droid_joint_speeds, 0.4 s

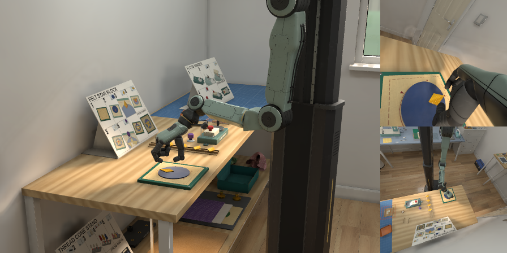R joints 89 -2 96 37 -74 -64, 221 -420 51, 8 -5 -100, 87 -49 9, 26, tips 22 24 129, 22 87 131, 8 53 88, -14 49 78. Torso joints 794. Base. Camera 1577 791 746, -75 -60 -29, -63 78 0

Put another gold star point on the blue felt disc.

[-0.01, -0.46, 0.62, -0.35, 0.71, 0.94, 0.79, 0.000, 0.000, 0.000, 0.000, 0.000, 0.000, 0.000, 0.000, 0.003, 0.000, -0.001, 0.002, 0.000, 0.000, 0.000, 0.000]
